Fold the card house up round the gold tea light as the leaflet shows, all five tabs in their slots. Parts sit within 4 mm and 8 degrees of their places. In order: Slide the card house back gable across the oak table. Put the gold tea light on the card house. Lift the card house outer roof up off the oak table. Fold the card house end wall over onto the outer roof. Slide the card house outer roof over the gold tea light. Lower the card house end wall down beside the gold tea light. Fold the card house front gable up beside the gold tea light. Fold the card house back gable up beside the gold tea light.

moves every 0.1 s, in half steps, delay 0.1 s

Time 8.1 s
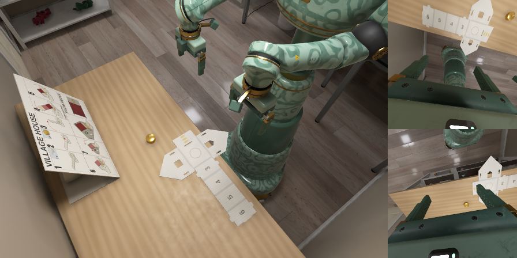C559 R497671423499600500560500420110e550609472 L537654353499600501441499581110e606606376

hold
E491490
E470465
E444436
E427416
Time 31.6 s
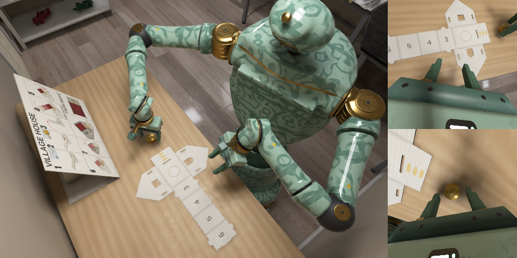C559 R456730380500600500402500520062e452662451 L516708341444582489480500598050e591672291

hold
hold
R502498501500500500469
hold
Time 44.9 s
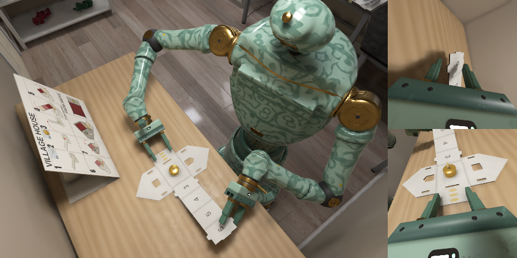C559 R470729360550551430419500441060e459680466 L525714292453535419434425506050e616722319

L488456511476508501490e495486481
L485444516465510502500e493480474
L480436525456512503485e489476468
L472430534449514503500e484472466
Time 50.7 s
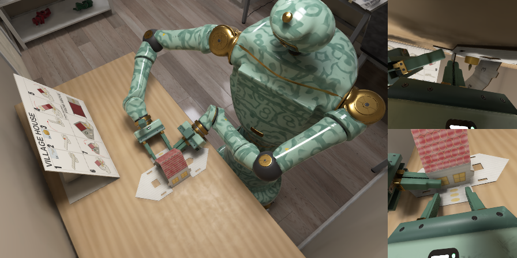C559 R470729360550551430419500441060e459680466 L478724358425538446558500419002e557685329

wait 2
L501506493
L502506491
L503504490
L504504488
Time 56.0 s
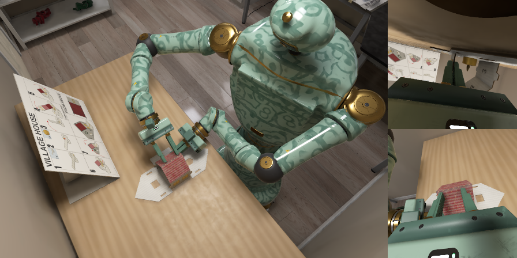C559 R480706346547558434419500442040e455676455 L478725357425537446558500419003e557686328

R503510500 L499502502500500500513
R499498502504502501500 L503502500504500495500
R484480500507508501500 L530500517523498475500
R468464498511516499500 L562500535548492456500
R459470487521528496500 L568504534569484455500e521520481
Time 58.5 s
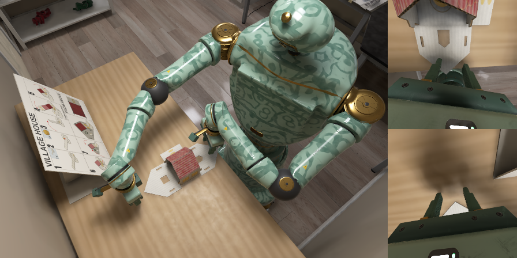C559 R447726319500600500442500581050e468666388 L515726369496600499452499588050e564678314

L506500502502474491500
L502500501501494498500
hold
R502498501 L502498501500500500500
hold
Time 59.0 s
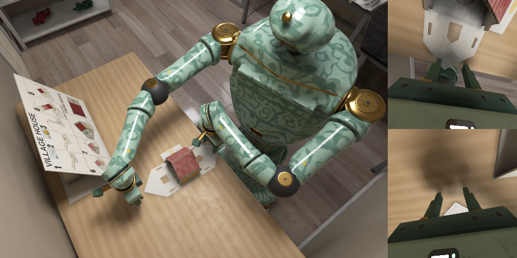C559 R447727319500600500442500581050e468666388 L516726369500600500442500581050e563676314

hold
R508498506500502500500 L492498494490502515535
R517496511500504500500 L484496485479504532500
R523494516500504500500 L481492482476504537500
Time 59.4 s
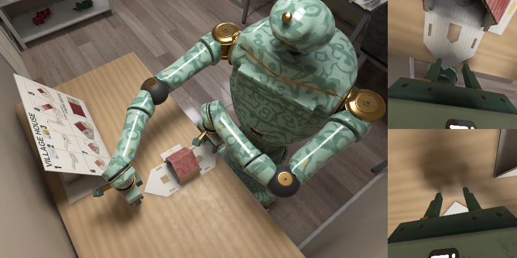C559 R448726320500600500442500582050e467666390 L514726368492600495442500582079e563675313

R526494518500504500500 L482492481476504537500e504504495
R522496518500504500500 L482492481476506537500e505508497
R517496514500504500500 L484492485477504532500e503502497
R511496509 L489494491485502522500
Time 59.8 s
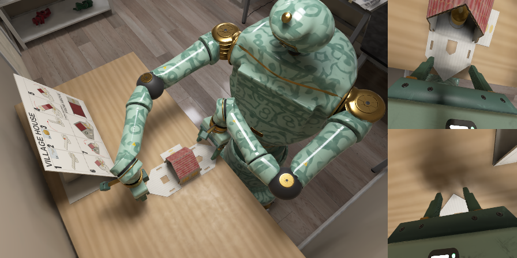C559 R452725323499600500445500584050e463667396 L510724363465591478446500584085e564676312

hold
R500500500501500498500
L501498498
hold
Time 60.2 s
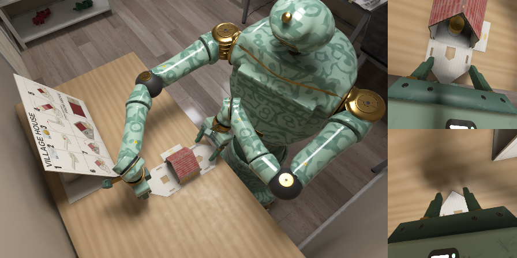C559 R453725324500600500446500584050e463667396 L509724362459588474446500584085e564676312

hold
hold
R524502514511500483460 L504508498500500500487
R546506529523500465460 L507516495
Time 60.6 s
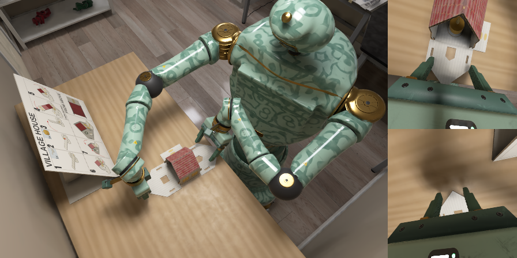C559 R455726325505600503446500584033e463667395 L510725362459588474446500584072e565676312

R555506534528500456467 L507518495
R555502534529500454500 L507516495
R554502535529498454500 L505514497
R552502534529498457500 L504514498
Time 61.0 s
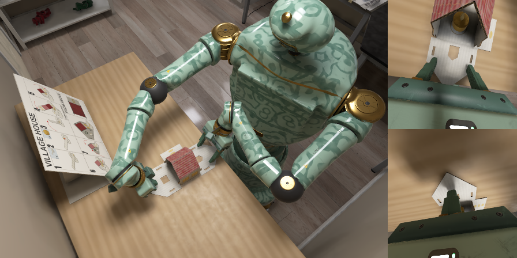C559 R467727333538589524445500584000e469667387 L511728361459588474446500584072e566679311

R551500533527500460500 L501512498
R549498532523500465500 L500508500
R546500529514500476500 L502506501
R535502523507500488500
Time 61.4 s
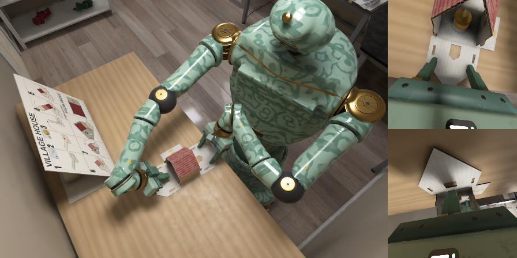C559 R477727339558572537446500584000e473671383 L511730361459587474446500584071e567680311

R520500516
hold
hold
hold
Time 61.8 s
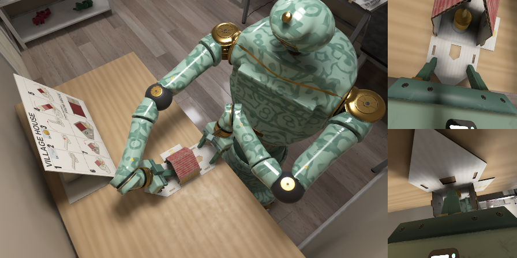C559 R480727341559571538446500584000e471672386 L511730361459587474446500584071e567680311

R502500501
hold
hold
hold
R506504505
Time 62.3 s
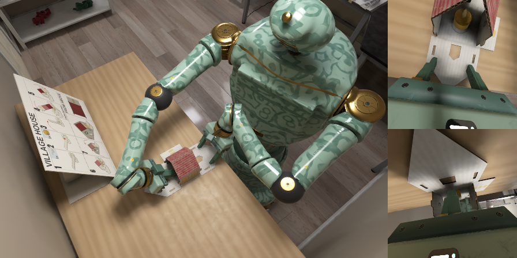C559 R480727341559571538446500584000e471672386 L511730361459587474446500584071e567680311

R512510507
R512508507
R511502506
R508500506
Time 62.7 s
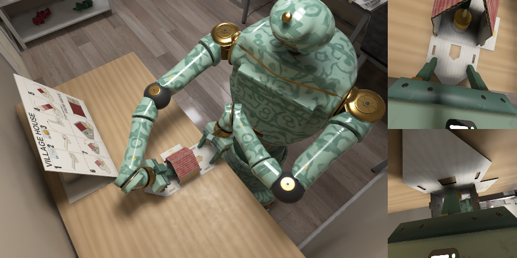C559 R483729342559571538446500584000e469673389 L511730361459587474446500584071e567680311

R506498505
R506498505
hold
R502500501
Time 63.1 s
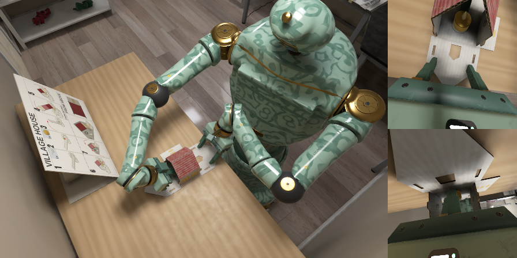C559 R484729343559571538446500584000e468674391 L511730361459587474446500584071e567680311

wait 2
R483496489499500502500 L502498501
R465492477497500507500 L505490504501502496500
R455490469489500517500 L509486508506502489500
R449492467483500527500 L518488512512500482500
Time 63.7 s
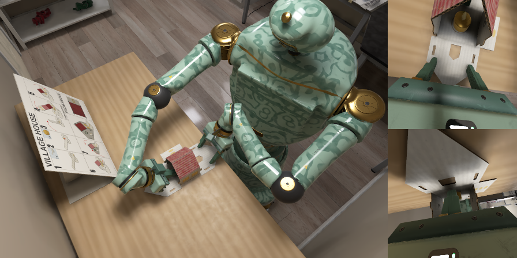C559 R479728340557574537446500584000e470671387 L512729361461589475447500585072e566678310

R447496467477500535500 L528492520517498473500
R445496463472500541540 L535496523522498466478
R442494461471500546540 L537496524523500465500
R439494461470502547540 L537494524523500465500e500500500
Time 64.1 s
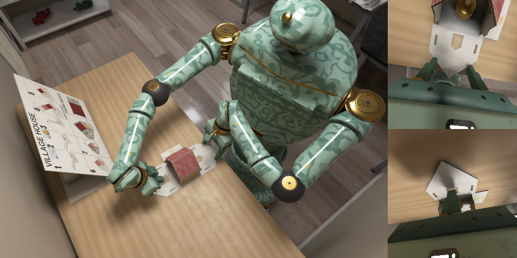C559 R467727332534592522445500584021e467667390 L518727365481597488446500584055e566675310

R439494461468502546514e477504528 L537494524523500465500
R443492462471500543500 L532496523521500468500
R465492477482500529500 L522496515512500479500
R486496492 L511498506505500491500
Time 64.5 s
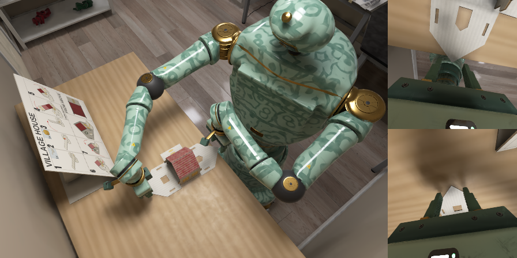C559 R454726324503600502446500584050e463667395 L525726370505600504446500584050e565675310

R497498497497500503500
hold
R502500501 L500500500
hold
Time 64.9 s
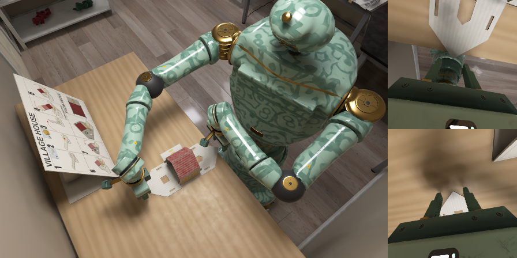C559 R453725324500600500446500584050e463667395 L526726371507600505446500584050e565675310

hold
R502516501500500500470 L500510500500500500470
R503530503 L500520500
R503530503 L500522500
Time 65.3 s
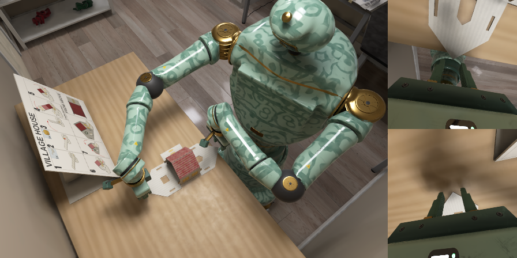C559 R453729324500600500446500584020e463669395 L526728370507600505446500584020e566677311

R503520503 L500518500
R503512503 L498512499
R504508501 L498508499
R507506503 L495504496
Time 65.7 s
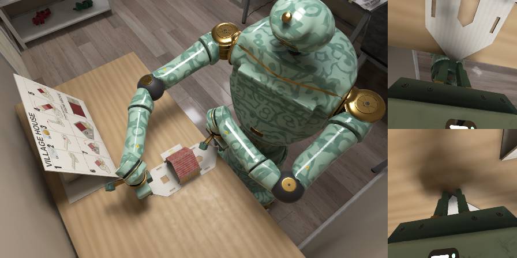C559 R454732324500600500446500584020e464670396 L525732370507600505446500584020e566679311

R512506507 L491500495
R512506507 L493498497
L495498496
hold
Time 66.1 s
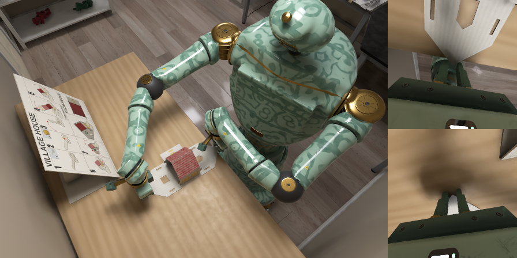C559 R454732324498600499445500584020e463671396 L524732370508600505446500584020e566680311

hold
R511496506 L495492496
R511488506 L495486496
R511474506 L492474494
R512466507 L491466492e495478496
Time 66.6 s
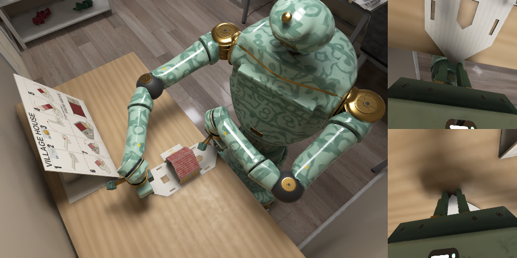C559 R455730325498600499446500584021e462669397 L525730370509599506446500584020e566677311

R515458510 L486456489e493472497
R521454512 L482452488e493464497
R527452517 L475450483495498506500e493460497
R532452521 L469450478492500509500e494460498
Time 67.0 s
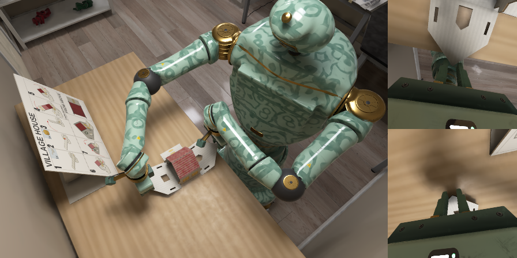C559 R457720326498600499446500584021e460664399 L522721369508600506446500584021e564670310

R538458523 L464452474492500509500e493464499
R541462525 L459458472494500508500
R543470527504500495500 L459468472492500509500
R541476525505500494500 L460476473494500511500
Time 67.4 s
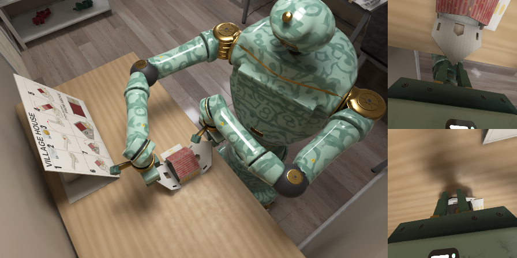C559 R464710331499600499446500584021e458659403 L515710364503600502446500584021e563663310

R535482523503500493500 L465482477495500509500
R529486518502500494500 L472486480495500506500
R522490515503500497500 L480490487496500505500
R517492511 L485492490
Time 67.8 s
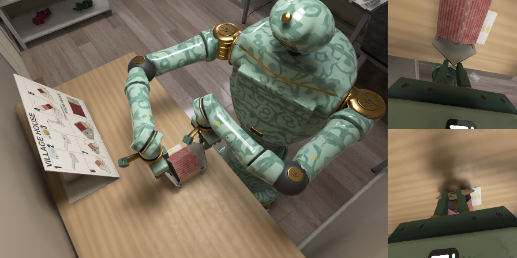C559 R471707335502600501446500584020e457658405 L508707359498600498446500584020e562661311

R512494507 L491494495
L495496496
R503498503 L498498499
hold
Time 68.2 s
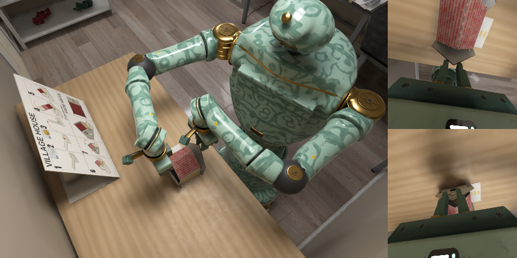C559 R473706336503600502446500584020e457658406 L506706358497600498446500584020e562661311

hold
R506500505 L491502495
R514502508 L480504487e497514507
R517502511 L478502485
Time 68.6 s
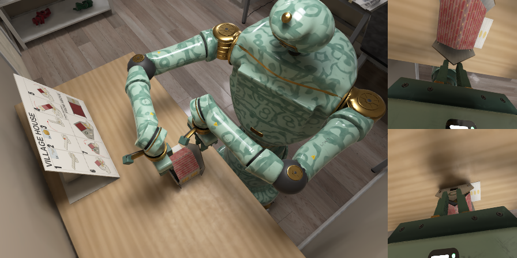C559 R473706337503600502446500584020e457658406 L505706357497600498446500584020e561662312

R518500512 L482498488
R517498511 L485498490
R514498508 L488498493
R512498507 L489498494
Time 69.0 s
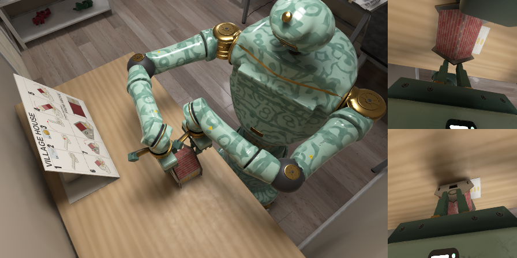C559 R477706339502600501446500584020e456659408 L501706355498600498446500584020e560662313

R511500506 L493498497
L494498495
hold
hold
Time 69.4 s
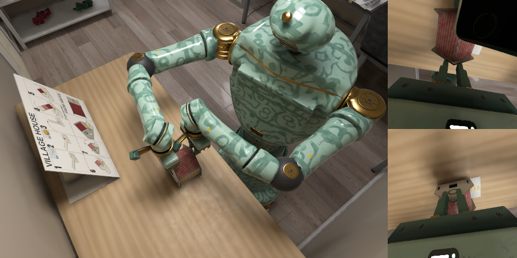C559 R477706339501600501446500584020e456659408 L500706355499600499446500584020e560662314

R506498502 L498496496
R503494500 L503494500
R497486495 L507486503
R489478491501500498504 L514478508499500502504
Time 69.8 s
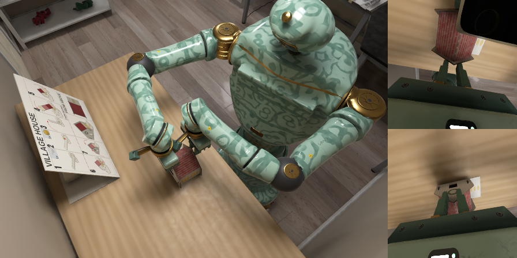C559 R477705339502600501446500584020e456658407 L501705355497600498446500584020e560661313

R482468488 L522470515
R473464483500500500535 L531464519500500500536
R460466476 L540464527e508472491
R454470471500500500540 L547470530500500500540
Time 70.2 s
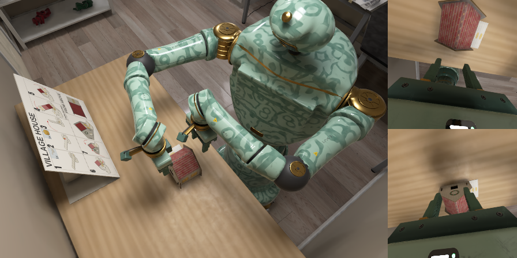C559 R470698335503600502446500584059e457652404 L508698359497600498446500584060e562654311

R456478472500500500540 L544480528500500500540
R465488477499500502522 L537488524500500500521
R477494487 L523494516
L509498508
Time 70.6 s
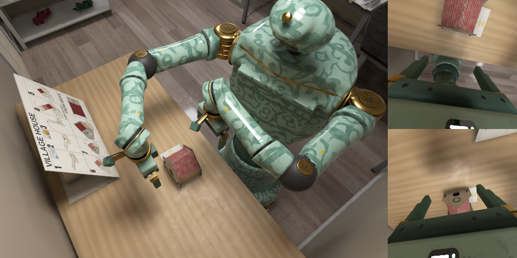C559 R463695330503600502446500584110e460649400 L515695364496600498446500584110e563650310

hold
R500500500
R500500500500500500500
hold
hold
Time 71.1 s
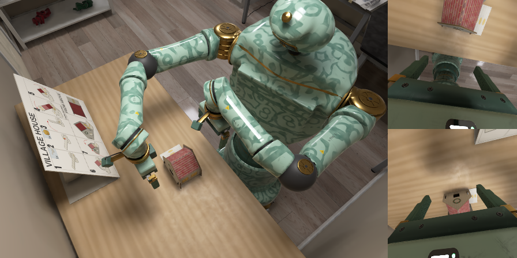C559 R462695330503600502446500584110e460649400 L515695364497600498446500584110e563650310

hold
hold
hold
hold
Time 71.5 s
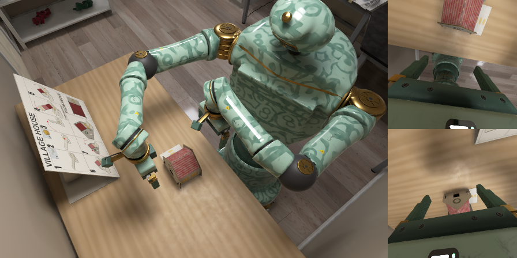C559 R462695330503600502446500584110e460649400 L515695364497600498446500584110e563650310

hold
hold
hold
hold
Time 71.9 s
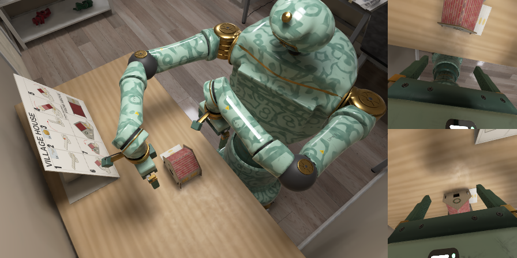C559 R462695330503600502446500584110e460649400 L515695364497600498446500584110e563650310

done
